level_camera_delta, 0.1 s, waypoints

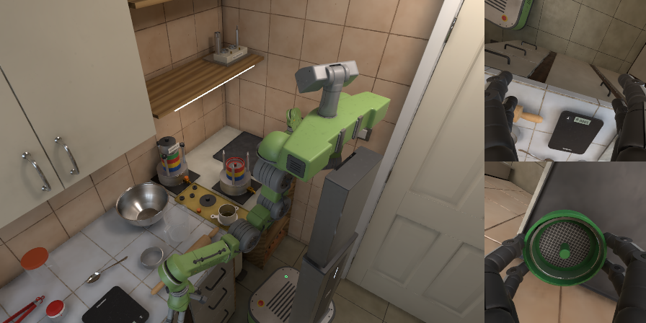R 304 1141 1515, 0 100 0, -100 0 5, 90, tips 20 -54 147, 18 53 147, -18 53 147, -18 -54 147. L -194 1037 459, 0 100 0, -31 0 -95, 126, tips 18 74 147, 18 -74 147, -18 -74 147, -18 74 147. Base. Camera 1221, 0 63 77, 100 0 0

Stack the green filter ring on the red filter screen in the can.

R444446469499486500486t499522499i500464496m500463496r500537496 L500500500500500500500 B500500500
